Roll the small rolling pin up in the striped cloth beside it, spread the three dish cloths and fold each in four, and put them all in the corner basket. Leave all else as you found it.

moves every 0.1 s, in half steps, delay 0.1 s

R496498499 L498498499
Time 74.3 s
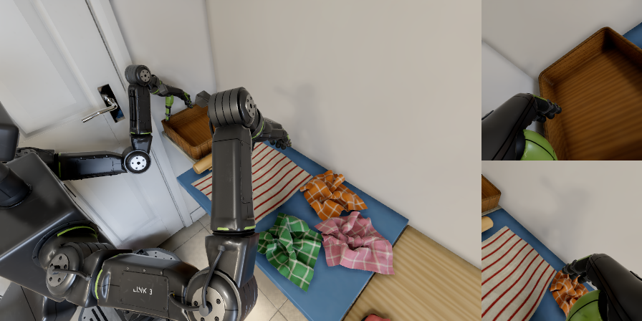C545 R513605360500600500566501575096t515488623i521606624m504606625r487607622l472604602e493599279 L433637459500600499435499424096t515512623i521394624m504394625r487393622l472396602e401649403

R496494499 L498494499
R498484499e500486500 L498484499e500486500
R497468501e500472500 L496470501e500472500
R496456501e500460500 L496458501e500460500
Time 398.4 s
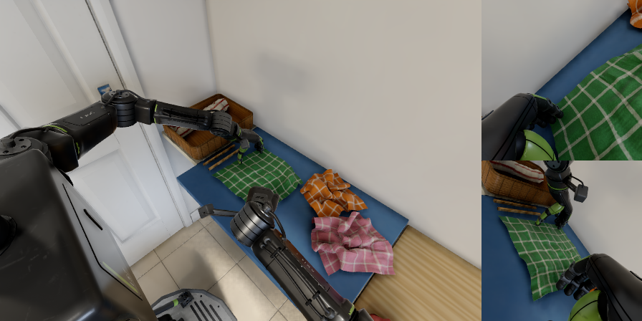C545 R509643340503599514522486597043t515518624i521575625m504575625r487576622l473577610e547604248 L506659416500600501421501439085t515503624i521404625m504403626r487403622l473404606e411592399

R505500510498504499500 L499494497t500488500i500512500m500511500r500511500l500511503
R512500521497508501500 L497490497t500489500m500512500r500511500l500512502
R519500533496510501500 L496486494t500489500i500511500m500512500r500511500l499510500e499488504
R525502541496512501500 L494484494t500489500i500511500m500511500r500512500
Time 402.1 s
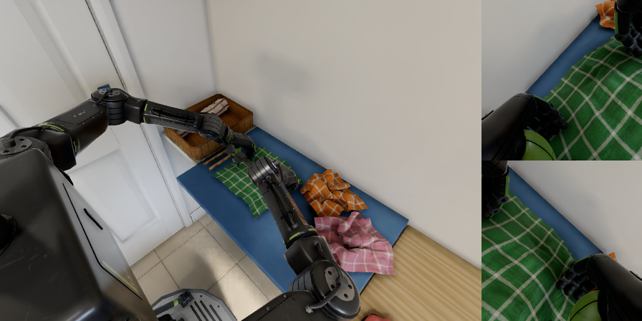C545 R528662373500600500566501575043t515518624i521575625m504575625r487576622l473577610e533610280 L500661410501600500412501452042t515482625i521425626m504424626r487424622l472422609e404592399

L499510497
hold
R501506498t500501501 Li500499500
Lt500499500m500499500
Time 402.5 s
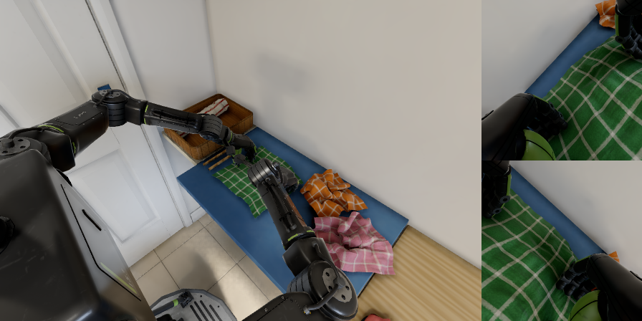C545 R528663373500600500566500575043t515517624i521575625m504575625r487576622l473577610e533610281 L500661410501600500412501452042t515483625i521425625m504425625r487424622l472422609e405592399

Rt500505500i500496500m500496500r500495500l500497500 Lt500495500i500505500m500505500r500506500l500505500
Rt500506500
Ri500496500m500496500r500495500 Lt500495500i500505500r500506500l500505500
Rt501506500i500496501m500496501r500495500l500497500 Lt500495500i500506500m500505500r500506500l500505500
Rt501505500m500496501r500495500l500497500 Lt501495500i500506500m500505500r500506500l500505500
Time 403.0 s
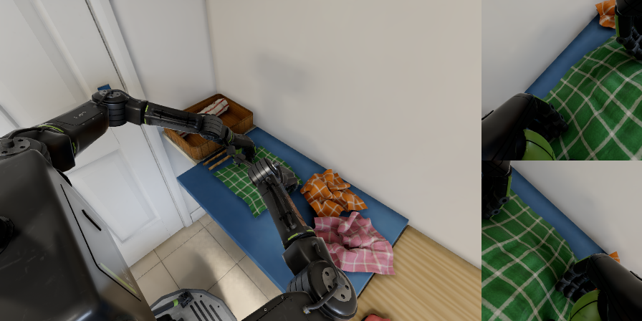C545 R528663373499600500566501575035t514521625i521571625m504571625r487570622l473575610e533610281 L500661410501600500412501452035t514480625i521430626m504430625r487430622l472427609e405592399

Rt501506500i500495500m500495500r500495500l500497500 Lt501494500i500506500m500505500r500506500l500505500
Rt500506500i500493500m500494500r500495500l500496500 Lt501494500i500506500m500505500r500506500l500505500
Rt500506500i500493500m500495500r500495500l500495500 Lt501493500i500506500m500505500r500506500l500505500
Rt500506500i500494500m500495500r500495500l500495500 Lt501493500i500506500m500505500r500506500l500505500
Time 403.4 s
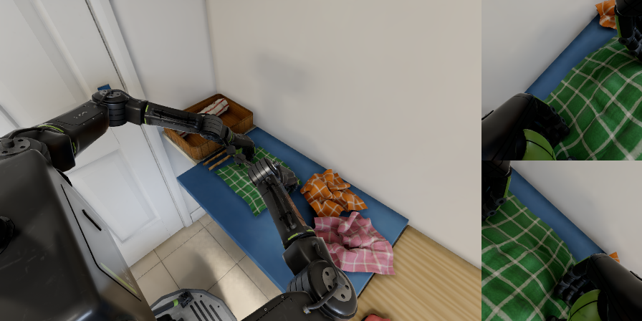C545 R528663373499600500566501575024t515526625i521565626m504565625r487564622l472570610e533610281 L500661410501600500412501452024t514476625i521437626m504436625r487438622l472434609e405592399

Rt500506500i500493500m500495500r500495500l500494500 Lt500493500i500506500m500505500r500506499l500505500
Rt500506500i500493500m500495500r500495500l500494500 Lt500493499i500507499m500505500r500506499l500505500
Rt500507500i500493500m500495500r500494500l500494499 Lt500492499i500507499m500505500r500506500l500505500
Rt500507499i500493499m500495499r500494500l500494499 Lt500493500i500506500m500505500r500505500l500506500
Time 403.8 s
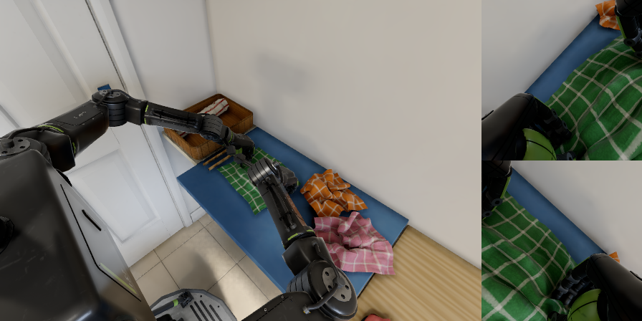C545 R528663373499600500566501575012t515531625i521557626m504559626r487558622l472563610e533610281 L500661410501600500412501452011t515469625i521444625m504443625r487446621l472440609e405592399

Rt501508499i500492499m500494500r500494500l500494500 Li500505500m500505500r500505500l500506500
Rt501508499i500492498m500495500r500494500 Lt500499499i500506499m500505500r500505500l500506500
Rt501505499m500495500r500494500l500495500 Li500507498m500505500l500506500
Rt501501499i499496499m500494500l500494500 Lm500506500
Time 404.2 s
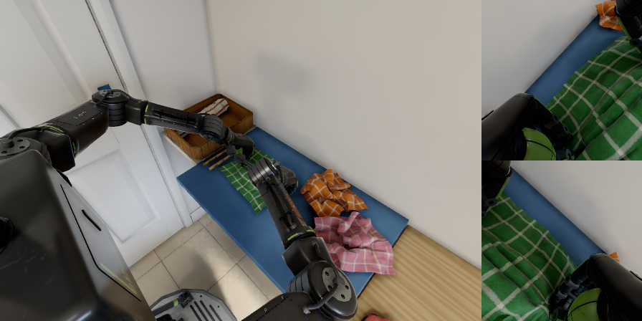C545 R528663373500600500566500575002t514535625i522552626m504553626r487550622l472556609e533610281 L500661410501600500412501452005t514468625i521448626m504448625r487452622l472447610e405592399

Ri499498499m500494499l500494500 Lt501492499i500503499m500500499
Rt501512497i499494498m500498499 Lt502483496i499506498m500500499
Rt502521493i499490496m500498497 Lt503476493i499509496m500502498
Rt503527491i498487495m501496497l501499500 Lt503475491i498512495m500505498
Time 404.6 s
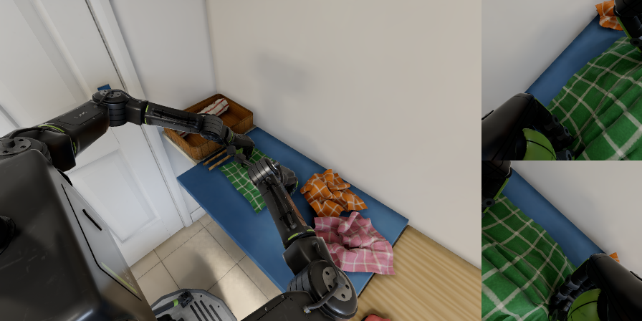C545 R528663373500600500566500575001t514535625i521551626m504550626r487547622l472550609e533610281 L500661410501600500412501452001t514466625i521450626m504450625r487453622l472451609e405592399

Li498513494
hold
Ri500486494 Lm501506497
Rt505524491m500494497
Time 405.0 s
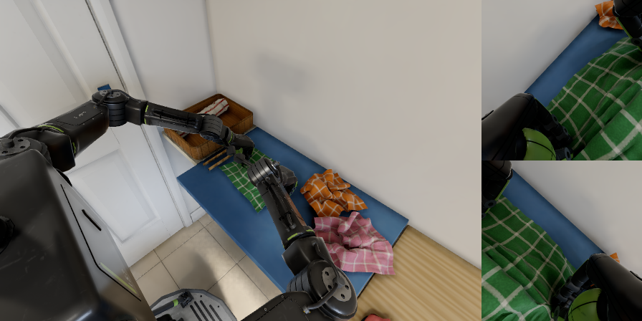C545 R528663374500600500566500575000t513538625i519551626m504551625r487547622l473549609e533610281 L500661410501600500412501452000t514465624i519449626m503450625r487453622l472451609e405592399

hold
hold
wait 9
R502502494 L496504499
R502496494 L494498498
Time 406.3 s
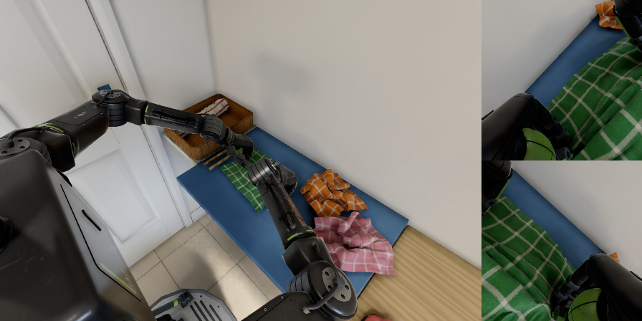C545 R528662373500600500566500575000t513538625i520552626m504551625r487547622l473549609e533610281 L500661410501600500412501452000t514465624i519449626m504450625r487453622l472451609e405592399

R504488495 L496490499
R503478497 L496482499
R503472497 L496474499
R503470497 L496472499
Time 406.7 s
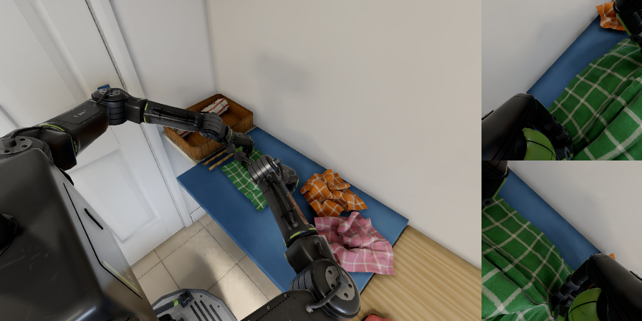C545 R528659373499600499566501575000t513539624i520552626m504551626r487547622l473549609e534608281 L500658410501600500412501452000t514464624i519449625m504449625r487453622l472451609e404591400

R503472499 L499474497
R503474499e507482504 L501474498
R503474499 L501474498
R503474497 L499474497
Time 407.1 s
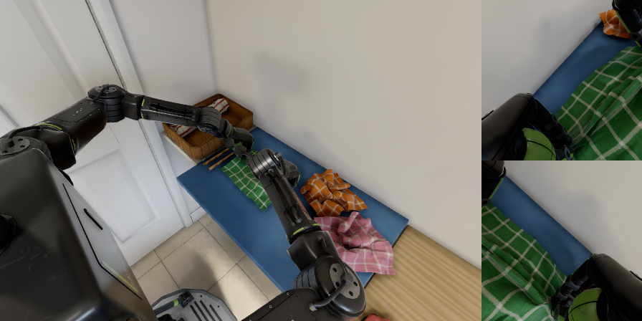C545 R529654374500600500566501575000t513539624i520552626m504551626r487547622l473549609e535605281 L500653410501600500412501452000t514464624i519449625m504449625r487453622l472451609e403588400

R501478496 L499480497
R501484498 L498484499
hold
R501496498
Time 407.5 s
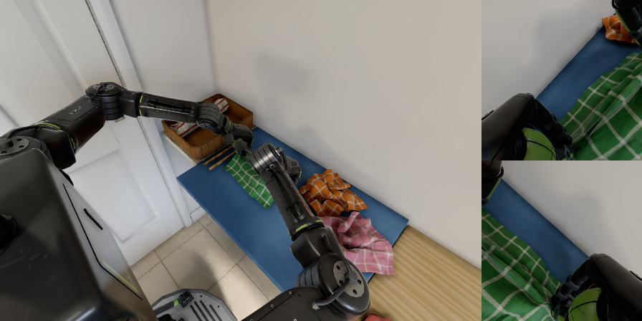C545 R529651374500600500566501575000t513539624i520552626m504551626r487547622l473549609e536604281 L500650410501600500412501452000t514464624i519449625m504449625r487453622l472451609e402587400

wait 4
L501498496
hold
hold
hold
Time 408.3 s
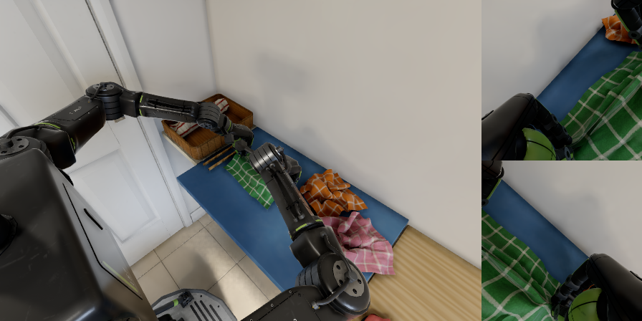C545 R529651374500600500566501575000t513539624i520552626m504551626r487547622l473549609e536604281 L500651410501600500412501452000t514464624i519449625m504449625r487453622l472451609e402587400

hold
R504490499501500498500 L502488501
R509480505503498497500 L506478502503500499500e508486502
R512468508505498497500 L511468506503500497500
R516464509505498497500 L512462508504500495500
R518460510504498495500 L513458511502500494500
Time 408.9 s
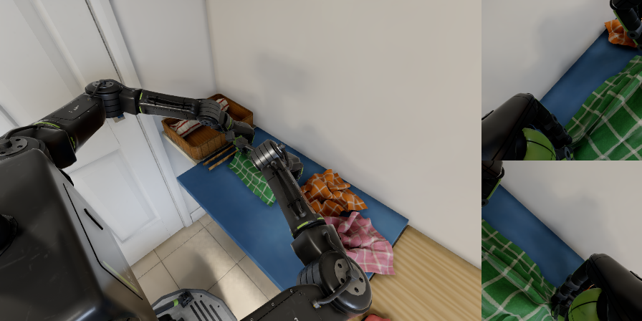C545 R531647375501600501566498575000t513539624i520552626m504551626r487547622l473549609e536603282 L501647411502600501412502452000t514464624i519449625m504449625r487453622l472451609e403585401

R517460512504498495500 L514458509502500494500
R517460512506498496500 L514458509504500495500
R517462512505498497500 L514460509
R515468507505498497500 L511468506503500497500
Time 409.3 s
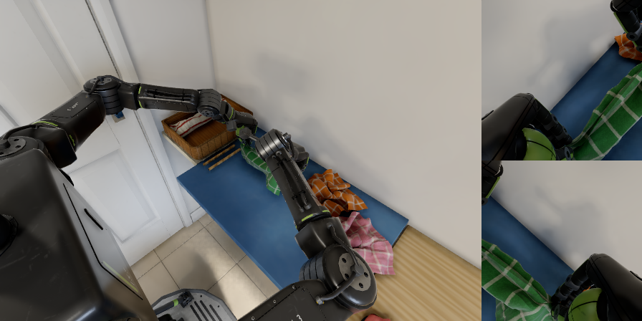C545 R535638379505600505564493576000t513539624i520552626m504551626r487547622l473549609e537598283 L504638414506600503412507452000t514464624i519449625m504449625r487453622l472451609e404582401

R509478505 L508476502
R504488501 L502488501501500498500
L501494498
hold
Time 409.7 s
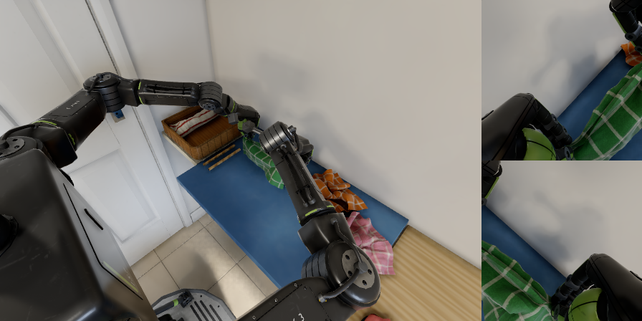C545 R537635380505600507564491577000t513539624i520552626m504551626r487547622l473549609e537597284 L506634415508600504412509452000t514464624i519449625m504449625r487453622l472451609e404581401

hold
hold
hold
hold
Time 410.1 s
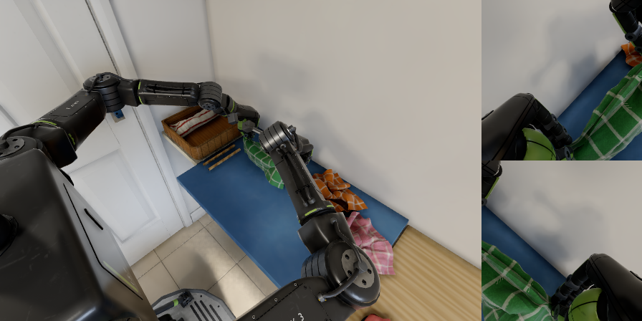C545 R537635380505600507564491577000t513539624i520552626m504551626r487547622l473549609e537597284 L506634415508600504413509452000t514464624i519449625m504449625r487453622l472451609e404581401

hold
hold
hold
hold
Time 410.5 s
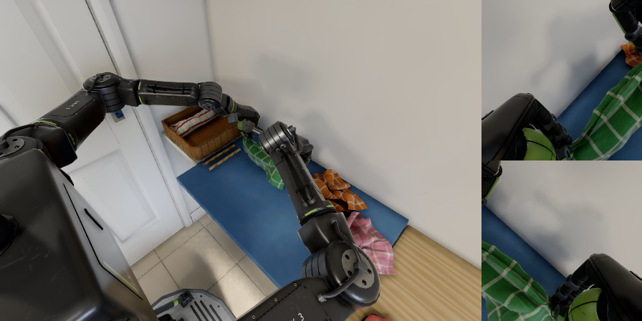C545 R537635380505600507564492577000t513539624i520552626m504551626r487547622l473549609e537597284 L506634415508600504412509452000t514464624i519449625m504449625r487453622l472451609e404581401

hold
R501498496503500497500 L501498498503500497500
R501498498509498492500 L500498500505500491500
R501500498512498489500 L501500498507500485500
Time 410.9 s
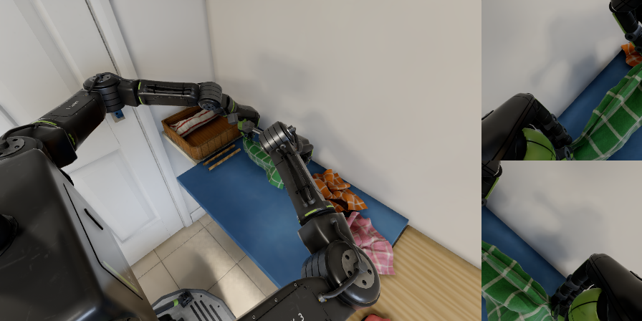C545 R537635380506600507564490577000t513539624i520552626m504551626r487547622l473549609e538597283 L506634416509600505413510452000t514464624i519449625m504449625r487453622l472451609e404582401

R503500497514500488500e507506485 L503500499509500484500
R503500499516500488500 L502500501510500482500
R504502499516498488500 L502500501511500480500
R504504499517498487500 L502502501511500480500
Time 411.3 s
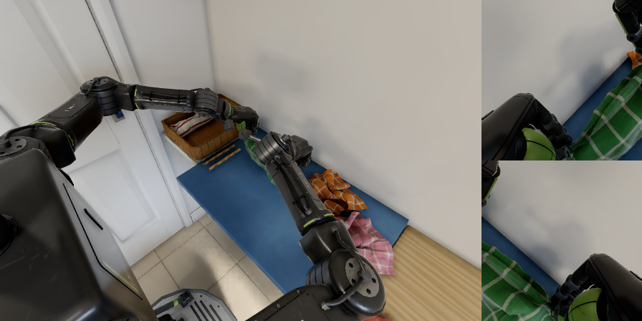C545 R538635381514597517562477575000t513539624i520552626m504551626r487547622l473549609e539599280 L507634416520597511414522453000t514464624i519449625m504449626r487453622l472451609e400584401

R504502499517498487500 L503502499510502482500
R503502499516498488500 L502500501510500482500
R503500499516498488500 L502500501510500482500
R504502499517500487500 L502500501510500482500
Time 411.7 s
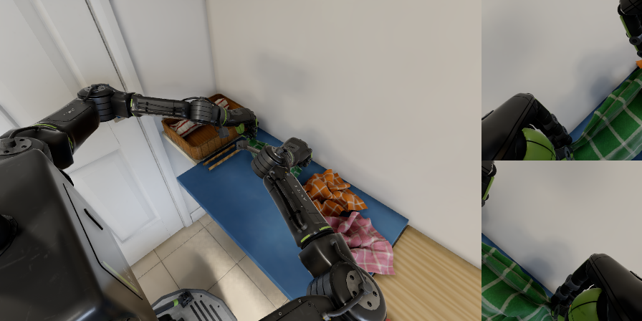C545 R539636382524592531557461572000t513539624i520552626m504551626r487547622l473549609e539604276 L508635417534592519419539456000t514464624i519449625m504449626r487453622l472451609e395591400

R504502499517500487500 L502502501510500482500
R503502499514500488500 L504502501510500482500
R503502499514498490500 L504502499507500483500
R503502499511498491500 L503500499506500487500e496518494
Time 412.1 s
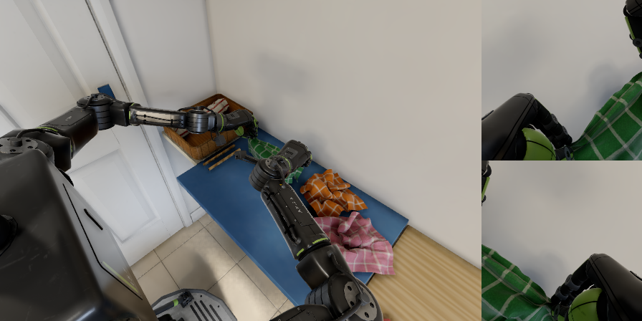C545 R540636383531586540553449568000t513539624i520552626m504551626r487547622l473549609e538607274 L509635418545586524424551459000t514464624i519449625m504449626r487453622l472451609e393596398

R503500497508500494500 L501500498505500491500
R501498498505500497500
hold
hold
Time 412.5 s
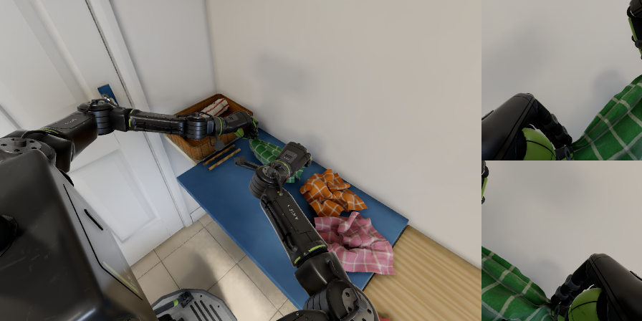C545 R541637383535582545550443565000t513539624i520552626m504551626r487547622l473549609e538610272 L509636419550582527428557461000t514464624i519449625m504449626r487453622l472451609e392599397

hold
hold
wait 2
R495500490 L494500492501498498500
R491504482e502500492 L488504484
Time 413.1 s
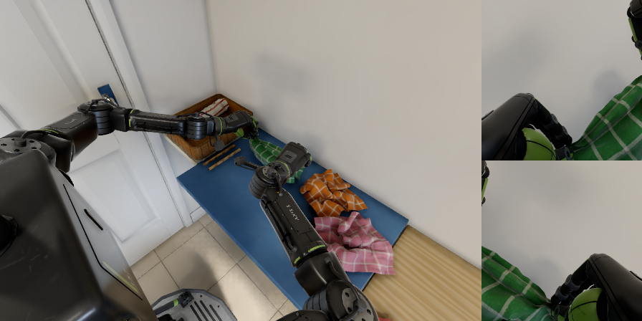C545 R541637383535582545550443565000t513539624i520552626m504551626r487547622l473549609e538610273 L509636419550582527428557461000t514464624i519449625m504449626r487453622l472451609e392599397

R485510476e502504488 L483508476500496500500
R479510472e500510485 L479510472502494501500
R478514470e499514485 L478512470500494500500
R480514471e499514485 L476512469500494500500
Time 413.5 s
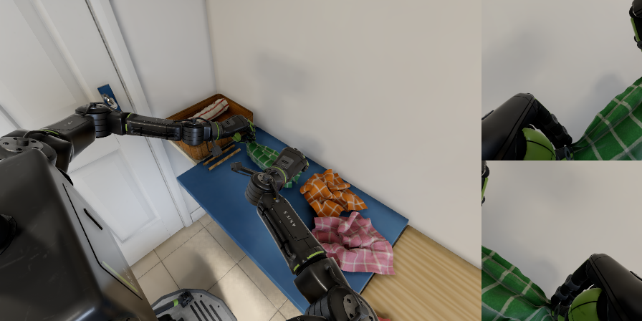C545 R537639378535582546550443565000t513539624i520552626m504551626r487547622l473549609e538612269 L506638414550582529429558459000t514464624i519449625m504449626r487453622l472451609e388602395

R478516472e499514485 L479514468500494500500
R478516470501500498500 L479516468500494500500
R478516470 L478516470503494499500
R480516471 L478516470503494499500
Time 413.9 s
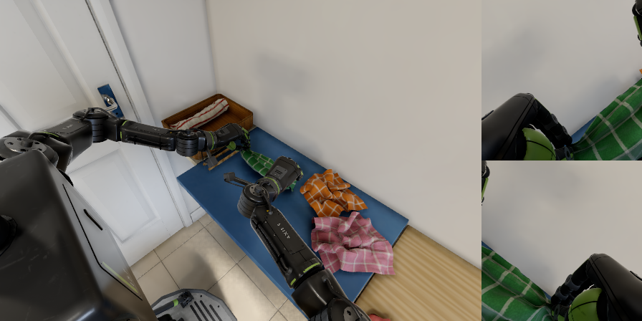C545 R533642373535582546550442565000t513539624i520552626m504551626r487547622l473549609e538614266 L501641408549582531431558456000t514464624i519449625m504449626r487453622l472451609e386604394

R478516470503500499500 L480516471501494498500
R478516470 L480516471501494498500
R480518471 L480518471
R481518473503500499500e497512484 L480518471503496499500
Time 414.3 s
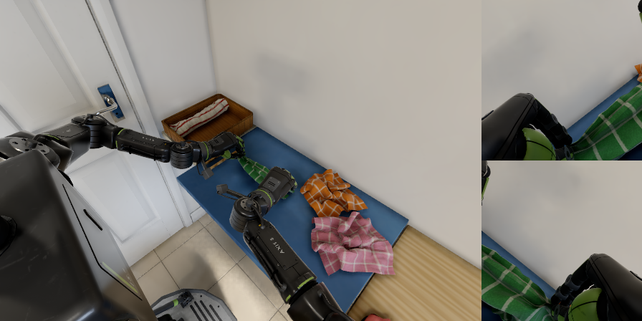C545 R528646367536581546549441564000t513539624i520552626m504551626r487547622l473549609e537618262 L497645403548581534434559453000t514464624i519449625m504449626r487453622l472451609e383608392

R479522472e495512484 L479518472503496499500
R479520472503500499500e493514483 L480520471501496498500
R480520471503500497500e493516483 L480520471501498498500
R480520471 L480520471503498497500
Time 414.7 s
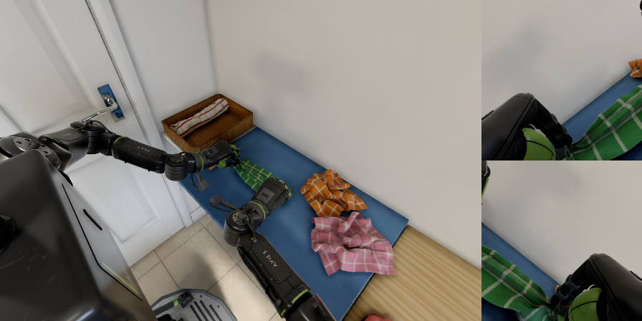C545 R524651361537580548548440563000t513539624i520552626m504551626r487547622l473549609e535622257 L492650396548580536436560452000t514464624i519449625m504449626r487453622l472451609e380612388

R481520473 L479518472
R481520475 L479520474
R481520475 L480518477e491502495
R482516477 L484516478
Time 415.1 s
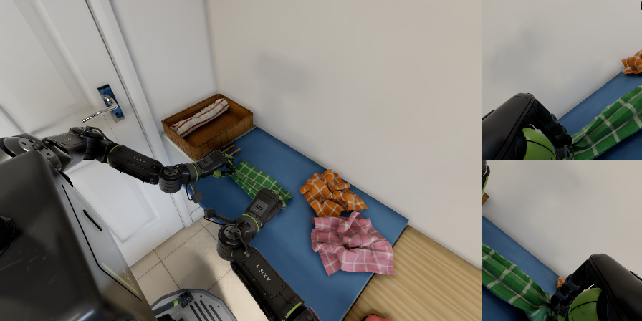C545 R519656356537579548548439563000t513539624i520552626m504551626r487547622l473549609e533625254 L488655391549579538438562452000t514464624i519449625m504449626r487453622l472451609e378614386

R487512483 L487512481
R490510486 L490510486
L494504492
hold
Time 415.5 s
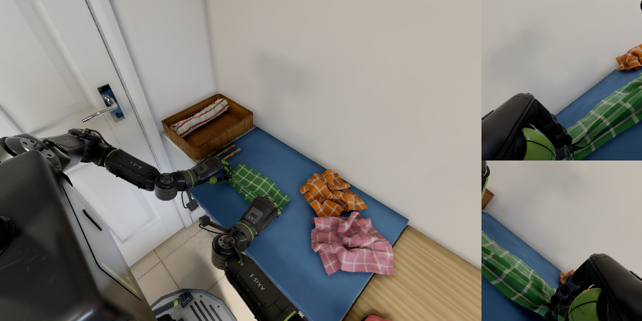C545 R517659353537579548548439563000t513539624i520552626m504551626r487547622l473549609e532627252 L485658388549579538438562452000t514464624i519449625m504449626r487453622l472451609e377615385

hold
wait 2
Rt504520492i500487495m501494497r500501500l499501500 Lt503479492i501512495m501506497r500499500l500499500
R499498497t503509496i501497498m500503499r500508500l498508501 L499498497t503490496i502502499m500497499r499491501l498492501
Rt502492500i501511500m500512500r499516501l498515501 Lt501505499i502488500m500488499r499484501l498483501
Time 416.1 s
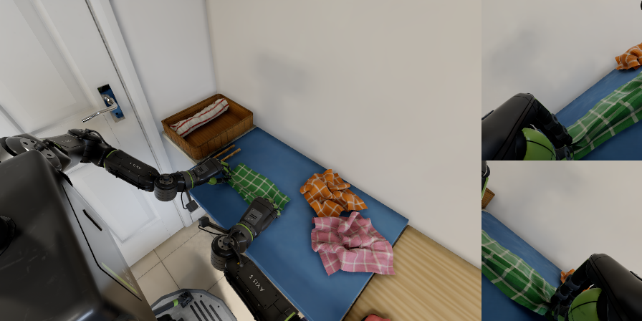C545 R517659352537579548548439563000t514539624i521552626m504552626r487547622l472550609e532627252 L485658388549579538437562452000t514464624i520449626m504448626r487452622l472450609e377615385

Rt501484500i500517500m500517500r500524502l500521500 Lt501513500i500482500m500483500r500482500l499481500
Rt501481501i500519500m500514500r500516500 Lt500516501i500481500m500485500r501489499l501488499
Rt500489500i500511499m500509499l501508499 Lt500510501i500489500r501491499l501493499
Ri500503499m500503500l501503499 Li500497500m500497500l501495499
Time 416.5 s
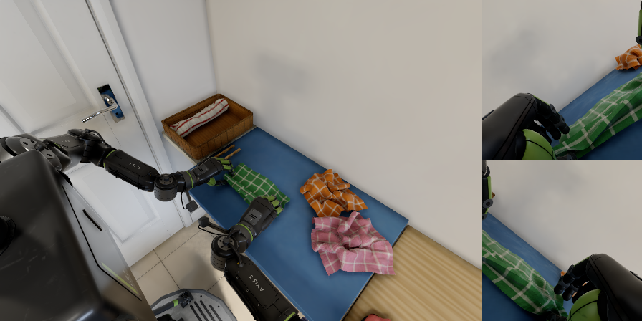C545 R517659352537579548548439563032t515523624i521571626m504569625r487570622l472571610e532627252 L485658388549579538437562452032t515477624i521429626m504430625r487433622l472431610e377615385

Lr500496500
R499498496
L499496497
L497496495
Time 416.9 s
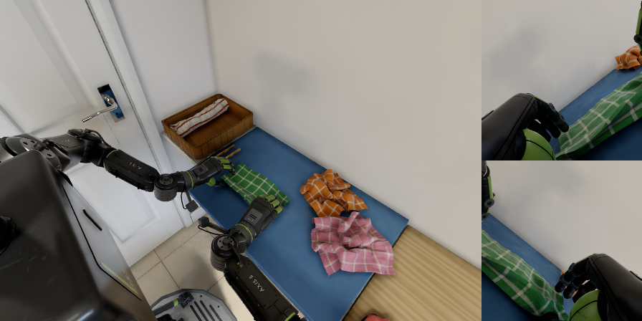C545 R517659352537579548548439563033t515523624i521570625m504570626r487570622l472572609e532627252 L485658388549579538437562452033t515477624i521430626m504429625r487429622l472427609e377615385

R497498497
hold
R497496495 L499498497
L497498497
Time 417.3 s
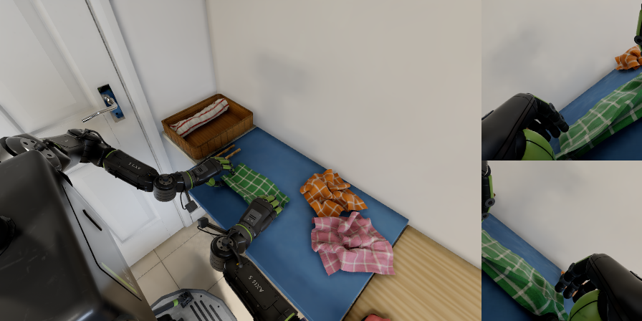C545 R516659352537579548548439563033t515523624i521570625m504570626r487570622l472572609e532627252 L485658387549579538437562452033t515477624i521430626m504429625r487429622l472427609e377615385

hold
R499498497
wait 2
R499482491499498502500t500496500i500504500m500504499r500505499l500505500 L501482490499498502500t500503500i500496500m500497500r500496500l500497500
R502464482497496503500i500505500m500505499e522478490 L504464482497496501500t500506500i500493500m500493500r500493500l500493500
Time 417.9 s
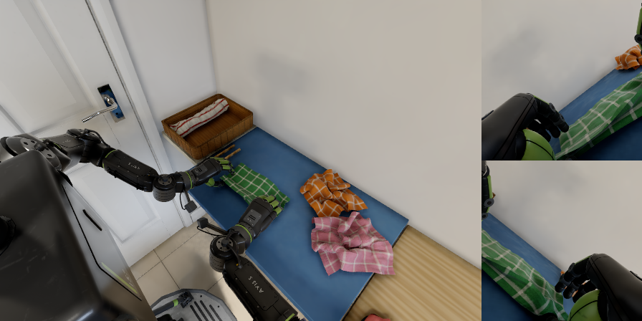C545 R516659352537579548548439563033t515523624i521570625m504570626r487570622l472572609e533627251 L484658387549579538437561452033t515477624i521430626m504429625r487429622l472427609e377615385

R515452471489492507500m500504500 L516452478497498503500t500506500
R526448464484490510500l500502500 L531452476495504509500
R536450459484488512500 L548458475494510511500
R544456455482486511500e548426442 L557466478492514512500
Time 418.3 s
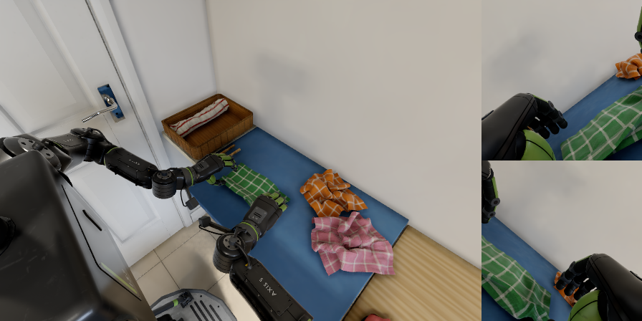C545 R519649346530585544547447571041t515519624i521575625m504575625r487575621l472578609e541617244 L489649383545582534434557450046t515483624i521423626m504423626r487423622l472420609e383615387

R551458453481486513500 L561470480491516514500
R548458456482486511500 L559472481491516514500e563482520
R533468469485488508500 L542480486494520513500
R518480483490492505500 L523488495496524511500
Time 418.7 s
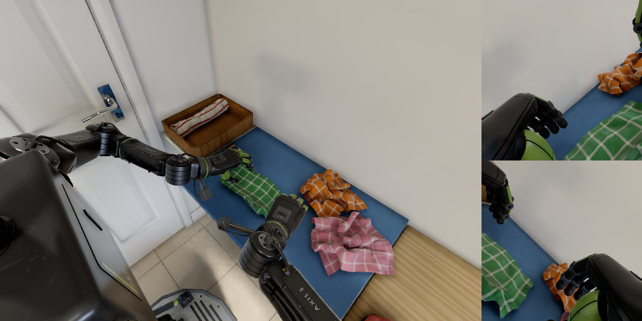C545 R529641336519592534543461581041t515519624i521575625m504575625r487575621l472578609e548601232 L502643379540588524424547455046t515484624i521423626m504422626r487422622l472420609e395612392

R509486490492494504500 L510496503496526511500
R508488494492494504500 L508498502496528511500
R510490495492494504500 L508498502498528514500
R510488495493494502500 L508496502498526514500
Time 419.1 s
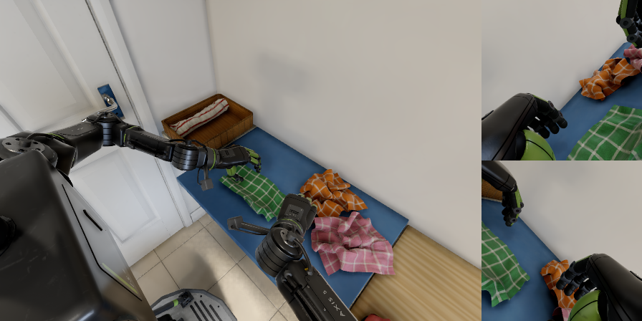C545 R532638334514595529540468586041t515519624i521575625m504575625r487575621l472578609e550596230 L504643378536592514412538471046t515484624i521423626m504422626r487422622l472420609e395604395

R511488493493494502500 L510496501496526511500
R510488495495494503500 L508498501496526511500
R510488495495496503500 L508498502498528512500
R508488494492494504500 L508496502498528514500
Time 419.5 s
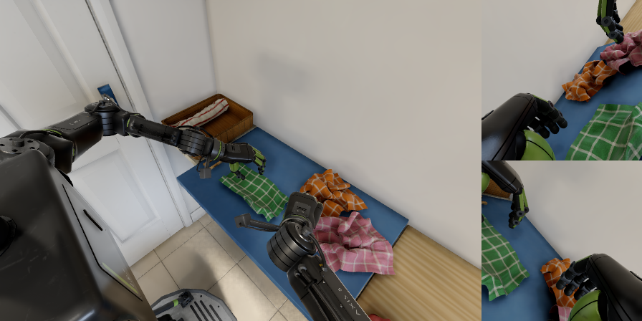C545 R534636333511596525537472589041t515519624i521575625m504575625r487575621l472578609e551592229 L506643379529596506405529488046t515484624i521423626m504422626r487422622l472420609e397597398

R508490494492494504500 L508496501498526514500
R511490493495494503500 L508496501498526512500
R508490494495496503500 L508498501498528512500e531462508
R506490496495496503500 L506500500498528512500e532464506
